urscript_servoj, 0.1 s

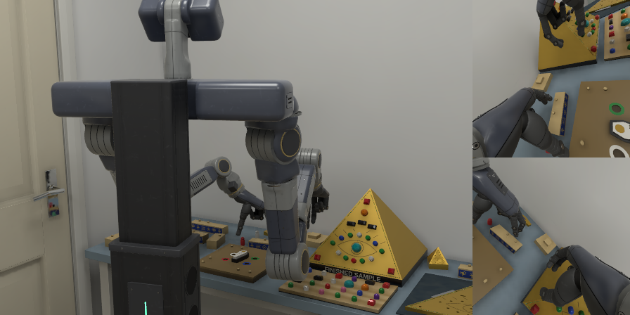R joints 30 11 -24 120 7 -93 -2, 442 -227 931, 0 0 -100, 100 0 0, 40, tips 15 19 125, 23 74 125, 7 74 125, -10 40 66, -21 39 60. L joints -9 32 -17 78 30 -77 -34, 511 -44 867, 0 -1 -100, -48 88 -1, 96, tips 15 9 124, 24 -103 125, 7 -103 125, -10 -40 66, -22 -39 60. Torso joints 608. Base. Camera -1164 -520 1423, 94 30 -18, 30 -95 -2
servoj([0.5224, 0.1897, -0.4254, 2.1016, 0.1274, -1.6245, -0.0267]) # right
rq_move(149) # right
set_thumb([0.015, 0.019, 0.125]) # right
set_index([0.023, 0.074, 0.125]) # right
set_middle([0.007, 0.074, 0.125]) # right
set_ring([-0.010, 0.040, 0.066]) # right
set_little([-0.021, 0.039, 0.060]) # right
servoj([-0.1584, 0.5513, -0.2963, 1.3561, 0.5320, -1.3398, -0.5887]) # left
rq_move(0) # left
set_thumb([0.015, 0.009, 0.124]) # left
set_index([0.024, -0.103, 0.125]) # left
set_middle([0.007, -0.103, 0.125]) # left
set_ring([-0.010, -0.040, 0.066]) # left
set_little([-0.022, -0.039, 0.060]) # left
set_torso([0.608])
set_base([0.000, 0.000, 0.0000])

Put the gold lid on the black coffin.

set_middle([0.007, 0.074, 0.126]) # right
set_little([-0.022, 0.039, 0.059]) # right
servoj([-0.2320, 0.6377, -0.2723, 1.2240, 0.3199, -1.2038, -0.2504]) # left
set_thumb([0.015, 0.010, 0.124]) # left
set_ring([-0.010, -0.040, 0.065]) # left
set_little([-0.021, -0.039, 0.060]) # left
